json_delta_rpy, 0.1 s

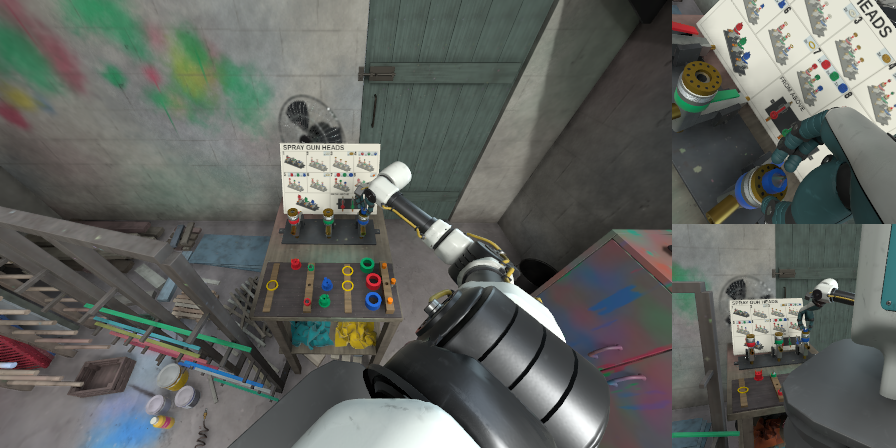R 473 -542 974, 0 -1 -100, 97 -24 0, 30, tips 15 24 124, 24 69 125, 6 70 125, -10 40 66, -22 39 60. Base. Head -40 45. Camera 55 -58 1538, 54 -45 -71, -64 -77 0

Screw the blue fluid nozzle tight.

{"arm": {"grip": 0.25, "thumb": {"thumb_x": 0.4, "thumb_y": 4.2, "thumb_z": 0.0}, "index": {"index_x": 0.1, "index_y": -3.8, "index_z": -0.7}, "middle": {"middle_x": 0.1, "middle_y": -5.2, "middle_z": -0.1}}}
